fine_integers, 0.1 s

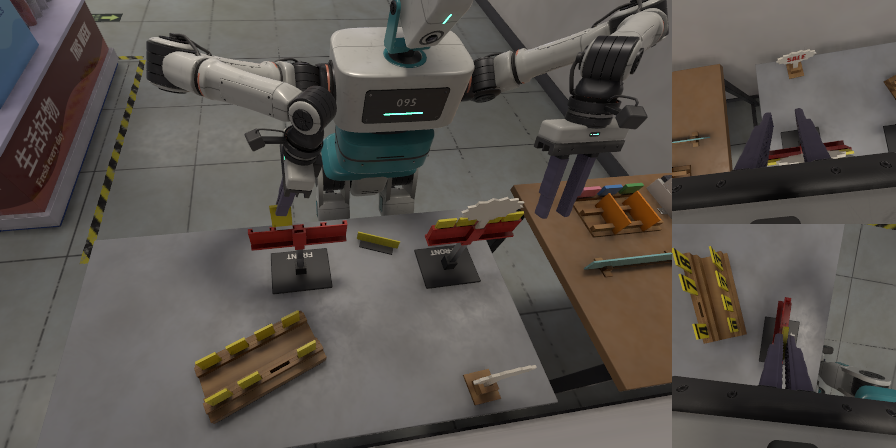R 360 -312 1074, 0 -26 -97, -100 -1 0, 5. L 489 199 1176, 42 0 -91, 0 -100 0, 35. Base. Camera 807 -293 1676, -54 13 -83, 14 99 6
35994,-31216,107409,20952,-20680,2709,495,48864,19926,117562,30646,-42,6783,3452,0,0,0

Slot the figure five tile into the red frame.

36044,-31150,107156,20970,-20682,2708,9,48865,19940,117536,30641,-37,6787,3452,-1,-4,-2
